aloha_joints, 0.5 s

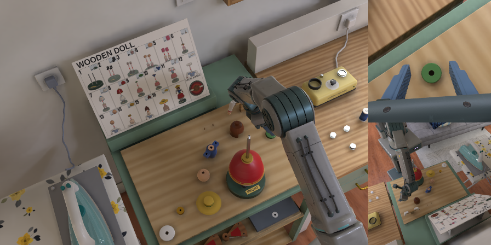R joints 13 50 -6 87 -27 60 -49, 539 -255 76, -35 -37 -86, -74 67 1, 57. Torso joints 492. Camera 71 355 1201, 50 -28 -82, -60 -79 -10
[0.232, 0.874, -0.104, 1.519, -0.464, 1.043, -0.847, 0.52, 0.492]

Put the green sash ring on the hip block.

[0.232, 0.900, -0.106, 1.523, -0.468, 1.011, -0.834, 0.52, 0.492]
